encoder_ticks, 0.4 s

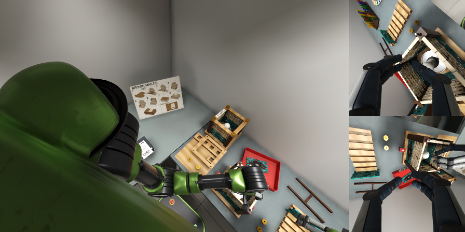R joints 29 -6 135 -10 -108 -122, 389 -343 321, 22 37 -90, -11 93 36, 19, tips 0 -19 145, 12 18 146, -12 18 147. L joints -50 7 104 1 -111 -14, 386 -175 237, 27 -57 -78, -35 69 -63, 20, tips 0 19 145, 12 -18 146, -12 -18 146. Torso joints 798. Base. Camera 87 46 993, 44 38 -82, 66 -76 0
2377,1979,3585,1939,822,656,19,0,-19,145,12,18,146,-12,18,147,1484,2124,3228,2055,780,1890,20,0,19,145,12,-18,146,-12,-18,146,798,0,0,2048

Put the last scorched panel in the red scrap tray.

2377,1979,3585,1939,822,656,20,0,-19,145,12,17,146,-12,18,147,1477,2139,3205,2207,819,2329,20,0,19,146,12,-17,146,-12,-17,146,798,0,0,2048
